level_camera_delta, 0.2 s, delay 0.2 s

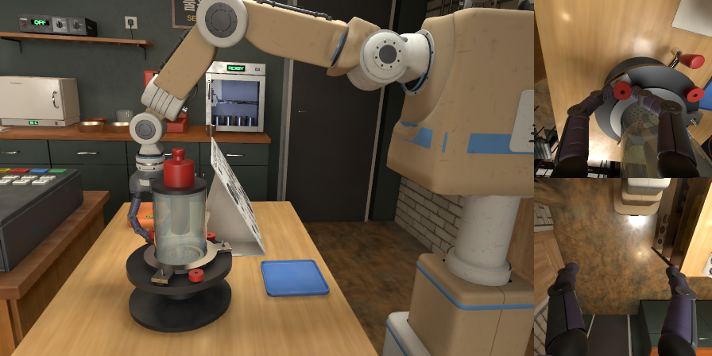R 589 6 1098, 0 100 0, -100 0 -10, 126, tips 0 -74 146, 0 74 147. L -242 344 733, 0 100 0, 92 0 38, 20, tips 0 18 146, 0 -19 147. Base. Camera 480, 1 27 96, 100 -4 0

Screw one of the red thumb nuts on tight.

R500500500 L500500500500500500508t500505500i500495501 B500500500
